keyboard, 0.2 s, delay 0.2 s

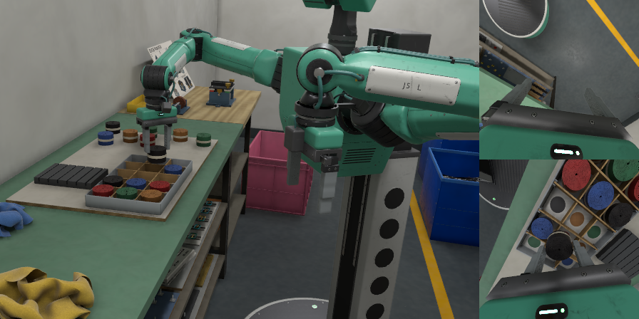R -224 475 1408, 0 100 0, -81 0 -59, 56. L 132 325 769, 0 100 0, 32 0 -95, 110. Base. Camera 594, 2 34 94, 100 -5 0

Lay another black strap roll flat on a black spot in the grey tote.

R> d11 f4 s21 x10
